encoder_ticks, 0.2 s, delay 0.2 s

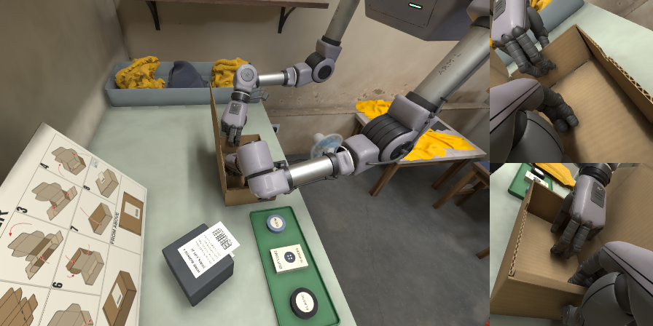R joints 4 0 84 -141 69 111, 454 -65 47, 6 7 -100, 49 87 9, 6, tips 14 43 121, 22 59 123, 5 68 122, -12 41 54, -28 40 52. L joints 18 3 62 -140 82 84, 473 90 17, 1 0 -100, -3 100 0, 54, tips 15 -11 125, 23 -78 125, 5 -81 125, -11 -40 66, -27 -38 60. Torso joints 531. Base. Camera 628 547 566, -23 -68 -70, -96 26 7
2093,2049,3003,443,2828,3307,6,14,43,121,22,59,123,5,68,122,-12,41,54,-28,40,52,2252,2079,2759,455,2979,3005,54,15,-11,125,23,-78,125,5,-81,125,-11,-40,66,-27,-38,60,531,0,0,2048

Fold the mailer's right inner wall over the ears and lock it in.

2135,1996,2994,261,2916,3378,0,19,72,105,21,49,119,5,60,120,-12,43,56,-28,40,51,2243,2084,2739,463,2964,2990,61,16,-10,125,24,-87,125,5,-87,127,-11,-40,66,-27,-38,59,529,0,0,2048
